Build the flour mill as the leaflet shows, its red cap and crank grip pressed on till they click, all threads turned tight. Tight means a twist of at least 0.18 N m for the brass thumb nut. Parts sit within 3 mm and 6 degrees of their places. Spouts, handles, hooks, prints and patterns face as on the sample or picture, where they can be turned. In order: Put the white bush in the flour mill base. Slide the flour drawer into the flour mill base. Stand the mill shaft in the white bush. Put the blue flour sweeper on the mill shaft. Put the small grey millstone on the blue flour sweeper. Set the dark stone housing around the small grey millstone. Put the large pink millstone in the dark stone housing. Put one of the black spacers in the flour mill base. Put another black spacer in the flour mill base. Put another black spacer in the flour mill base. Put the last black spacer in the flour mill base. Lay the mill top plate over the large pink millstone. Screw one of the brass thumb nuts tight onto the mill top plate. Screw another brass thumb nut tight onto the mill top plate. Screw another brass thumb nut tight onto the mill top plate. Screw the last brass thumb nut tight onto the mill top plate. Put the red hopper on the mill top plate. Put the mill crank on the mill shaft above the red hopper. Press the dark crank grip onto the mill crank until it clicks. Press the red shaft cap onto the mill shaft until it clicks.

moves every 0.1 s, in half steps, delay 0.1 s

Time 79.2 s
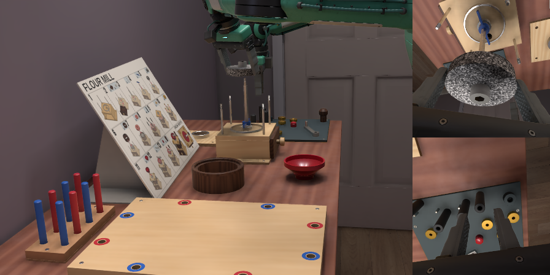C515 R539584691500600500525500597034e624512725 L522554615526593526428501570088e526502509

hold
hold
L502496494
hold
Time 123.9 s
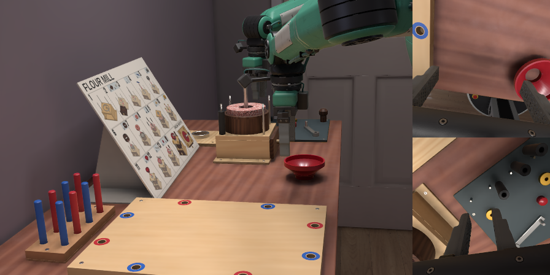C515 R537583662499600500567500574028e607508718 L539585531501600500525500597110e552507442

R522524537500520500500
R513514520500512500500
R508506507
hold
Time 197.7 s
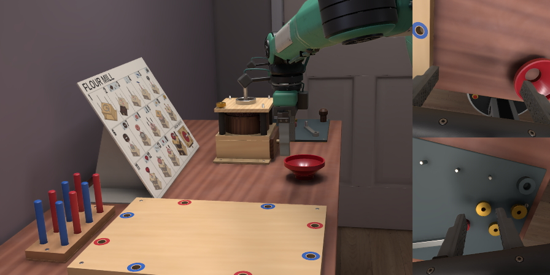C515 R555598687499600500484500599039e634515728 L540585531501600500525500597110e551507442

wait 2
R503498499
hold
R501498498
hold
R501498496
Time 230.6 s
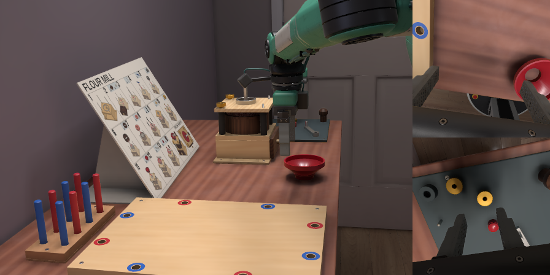C515 R565598691499600500597501477040e644510729 L540585531501600500525500597110e551507442

R507504505
R504500500500498500500
hold
hold
hold
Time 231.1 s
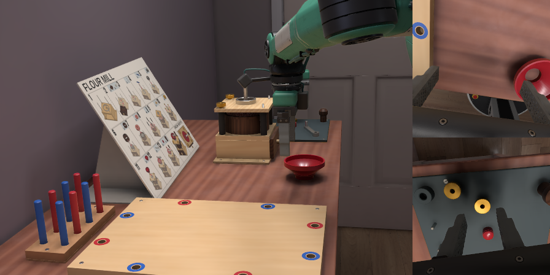C515 R567599692499600500599501484040e646511730 L539585531501600500525500597110e551507442

hold
R501498498
hold
R501498498
R501498498
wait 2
R503508499
R503520499
R504536500
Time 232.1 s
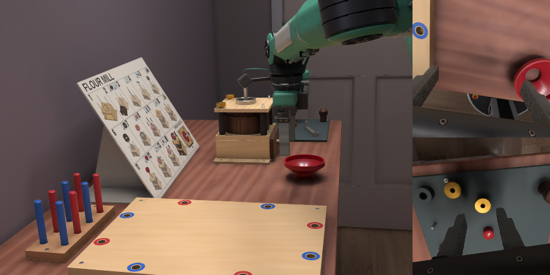C515 R566600692499600500599501484040e645511730 L540585531501600500525500597110e551507442

R504546500
R503540499
R503526499
R503512499
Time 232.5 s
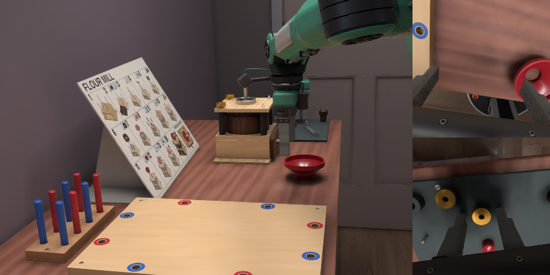C515 R567608692499600500599501484040e643513729 L539585531501600500525500597110e551507442

hold
hold
hold
R503498499500500500460
hold
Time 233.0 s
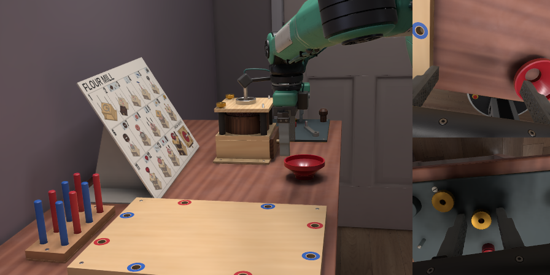C515 R567610692499600500599501484040e642514729 L540585531501600500525500597110e551507442

hold
hold
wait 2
R500486500
R501472498500498500500
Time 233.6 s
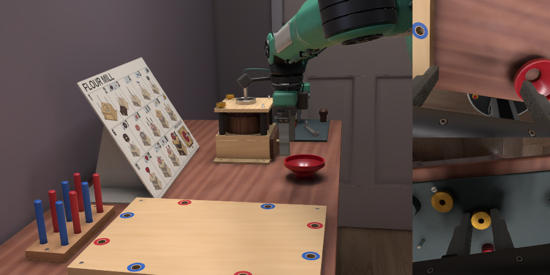C515 R567610692500600500599500484025e642514729 L539585531501600500525500597110e551507442

R498454493500484500500
R496438483500468500500
R489430463500452500500e484476496
R481426445500438500500e465470495
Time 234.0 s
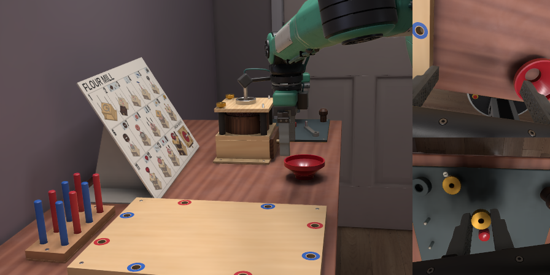C515 R566600690499600500600501500025e644512730 L540585531501600500525500597110e551507442

R477432433501434498500e450472491
R474438423500432500500e439470487
R472446418500432500500e428474480
R470446413500434500500e422472475
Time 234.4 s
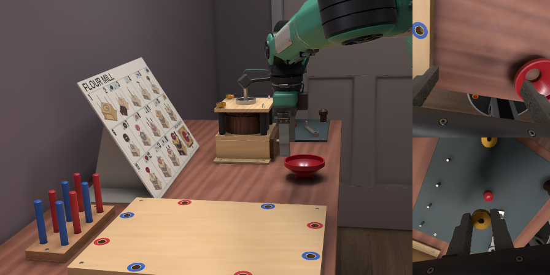C515 R561586675499600500588500548025e635506728 L539585531501600500525500597110e551507442

R469452410500434500500e416468469
R468456408500434500500
R467458405498432499500
R468462406498434499500
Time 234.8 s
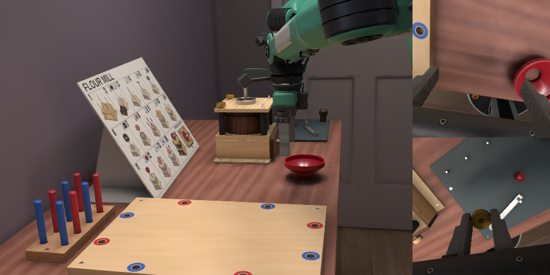C515 R553576656500600501555499584025e618499722 L539585531501600500525500597110e551507442

R467466403499434502500
R467470403499434502500e415478443
R467474403500434500500e415482436
R467476405500432500500e421486434
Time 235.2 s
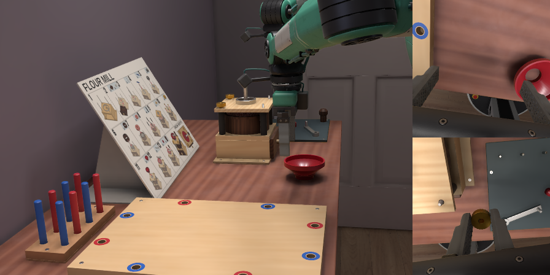C515 R546569635500600500509500600025e600494711 L539585531501600500525500597110e551507442

R468482406498432499500e426492432
R468486408497434501500
R467492410499434502500
R468496412499434502500
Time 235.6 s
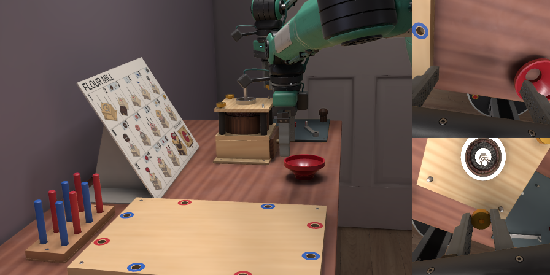C515 R539566615500600500460500592025e584492697 L539585531501600500525500597110e552507442

R473500422500440500500
R480504436500450500500
R486506458499466502500e474504462
R494504476499480502500e485502477
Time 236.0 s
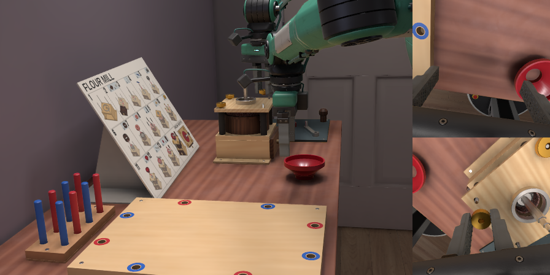C515 R533567599500600501427500568025e573494683 L539585531501600500525500597110e552507442

R499500491500490500500
hold
hold
hold
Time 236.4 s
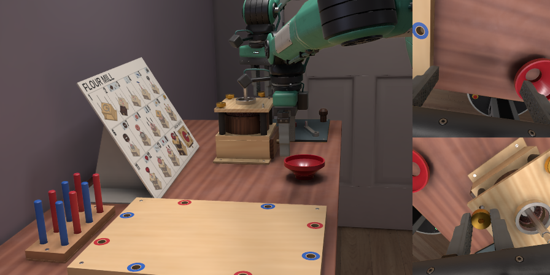C515 R532567597500600501422500563025e571494680 L539585531501600500525500597110e552507442

hold
hold
R504498506
hold
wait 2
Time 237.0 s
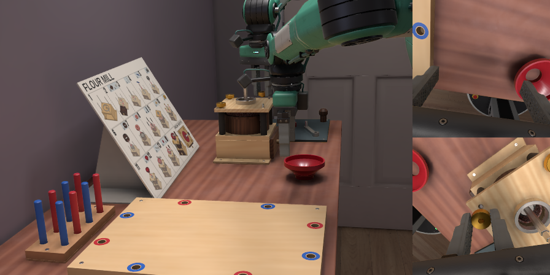C515 R532567598500600501422500563025e571495680 L539585531501600500525500597110e552507442

R502510501
R502522501497500501500
R502526501
R501522503
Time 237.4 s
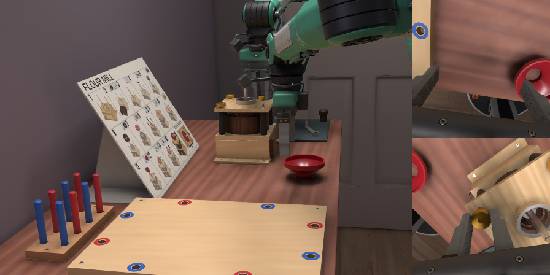C515 R532571598500600500423500563025e571496680 L539585531501600500525500597110e552507442

R504518501
R504514501
hold
hold
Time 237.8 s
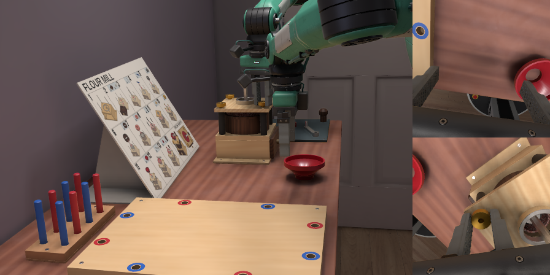C515 R532574598500600500423500563025e570498680 L539585531501600500525500597110e552507442

R502502501500528500500
R502502501500558500500
R502502501500586500500e500488496
R502502501500604500500
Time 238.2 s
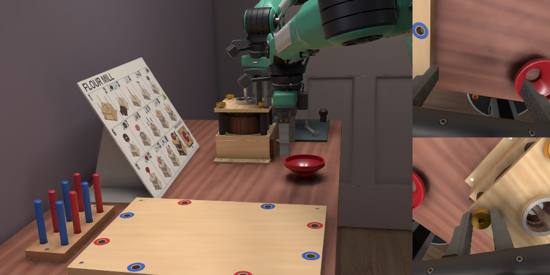C515 R532574598500600500442500582025e570498680 L539585531501600500525500597110e552507442

R501502503500612500500
R503502503500614500500
R503502503501614498500e498490493
R503502503501614498500
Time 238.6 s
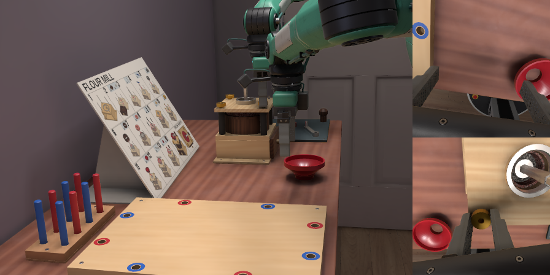C515 R532574598499600500520500598025e571496680 L539585531501600500525500597110e552507442

R501502503500614500500
R503502503503614499500
R503502503503616499500e497486490
R503502503501614498500
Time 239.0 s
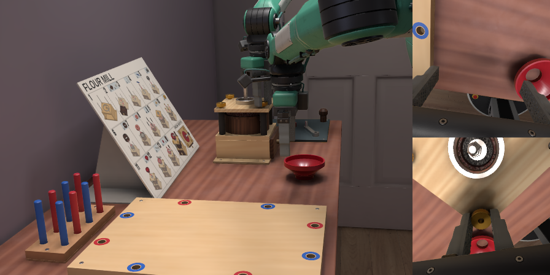C515 R532574598499600500586501552025e571493679 L539585531501600500525500597110e552507442

R503502503501614498500e498482488
R503502503501614498500
R503502503501614498500
R503502503501616498500
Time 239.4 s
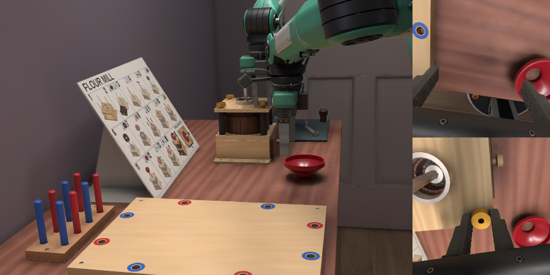C515 R532574598499600500596501472025e571489677 L539585531501600500525500597110e551506442

R503502503501614498500e499482487
R503502503501614498500
R503502503501616498500
R503502503501614498500
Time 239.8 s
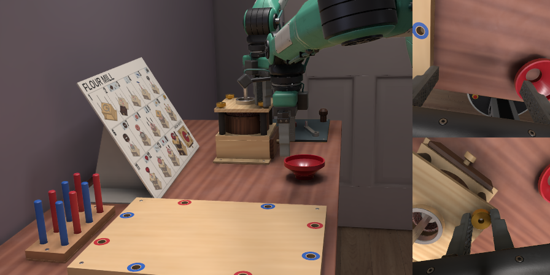C515 R532574598499600500544500410025e571484675 L539585531501600500525500597110e551507442

R503502503501616498500e500476483
R503502503500614500500
R504502501500614500500
R504502501500614500500
